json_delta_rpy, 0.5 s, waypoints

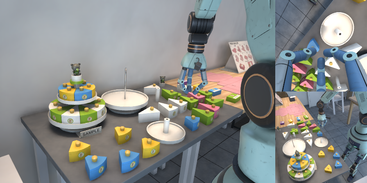R 250 -314 191, 0 2 -100, 100 -5 0, 17, tips 0 -20 145, 12 7 144, -12 7 144. Base. Camera 14 446 455, 50 -80 -34, -84 -55 5

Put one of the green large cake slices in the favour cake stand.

{"arm": {"position": {"x": -49.6, "y": -152.7, "z": -83.0}, "rotation": {"roll": -0.4, "pitch": 0.1, "yaw": -31.9}, "grip": 0.21, "thumb": {"thumb_x": 0.0, "thumb_y": -2.6, "thumb_z": 2.4}, "index": {"index_x": 7.7, "index_y": 4.3, "index_z": 3.0}, "middle": {"middle_x": -7.7, "middle_y": 4.3, "middle_z": 3.0}}}
